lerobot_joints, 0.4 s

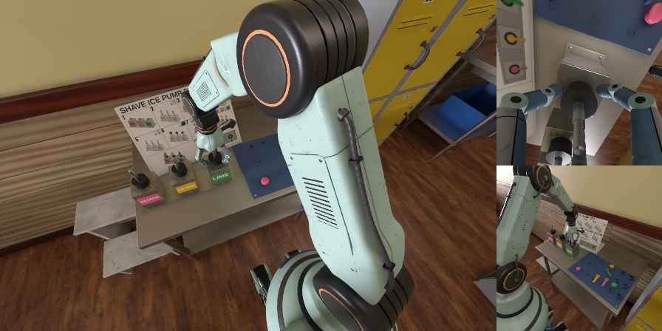R joints -17 27 100 -4 45 -147, 468 150 131, 0 0 -100, -97 23 0, 55, tips 0 -36 147, 31 18 147, -31 18 147. Torso joints 274. Base. Head -21 57. Camera 38 185 703, 51 -20 -84, -36 -93 0
{"j1.pos": -17.4, "j2.pos": 27.1, "j3.pos": 100.0, "j4.pos": -3.5, "j5.pos": 45.5, "j6.pos": -147.0, "grip.pos": 39, "thumb_x.pos": 0.0, "thumb_y.pos": -35.6, "thumb_z.pos": 146.7, "index_x.pos": 31.1, "index_y.pos": 18.0, "index_z.pos": 146.6, "middle_x.pos": -30.5, "middle_y.pos": 17.8, "middle_z.pos": 147.1, "t1.pos": 274.4, "forward.pos": 0.0, "left.pos": 0.0, "turn_left.pos": 0.0, "pan.pos": -21.2, "tilt.pos": 56.8}

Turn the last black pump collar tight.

{"j1.pos": -17.4, "j2.pos": 27.1, "j3.pos": 100.0, "j4.pos": -3.6, "j5.pos": 45.4, "j6.pos": -165.7, "grip.pos": 22, "thumb_x.pos": 0.0, "thumb_y.pos": -27.6, "thumb_z.pos": 146.7, "index_x.pos": 24.7, "index_y.pos": 14.2, "index_z.pos": 146.5, "middle_x.pos": -22.6, "middle_y.pos": 13.1, "middle_z.pos": 146.6, "t1.pos": 274.4, "forward.pos": 0.0, "left.pos": 0.0, "turn_left.pos": 0.0, "pan.pos": -21.2, "tilt.pos": 56.7}
